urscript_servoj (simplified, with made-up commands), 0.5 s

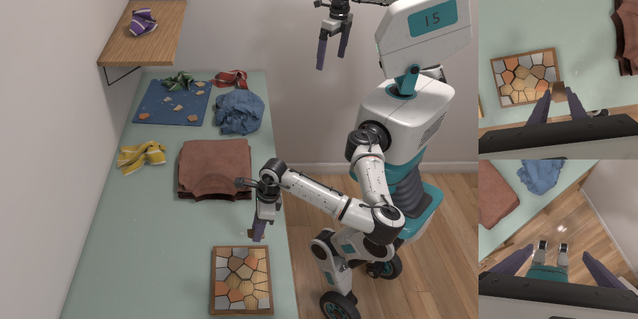R joints 153 8 -116 75 -28 99 -124, 369 -30 374, 0 0 -100, 0 -100 0, 128. L joints 88 134 -77 119 93 -92 30, 155 596 102, 10 10 -99, 70 -71 0, 39. Torso joints 271. Base. Camera -325 1153 1060, 53 -53 -67, -71 -71 0
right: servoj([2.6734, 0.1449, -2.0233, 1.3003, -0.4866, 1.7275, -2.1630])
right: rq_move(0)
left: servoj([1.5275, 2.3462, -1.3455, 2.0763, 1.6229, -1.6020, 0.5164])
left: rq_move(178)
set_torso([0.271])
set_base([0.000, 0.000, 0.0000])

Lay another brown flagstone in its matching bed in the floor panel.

left: servoj([1.5407, 2.3944, -1.4579, 2.0688, 1.5764, -1.5133, 0.4291])
left: rq_move(198)
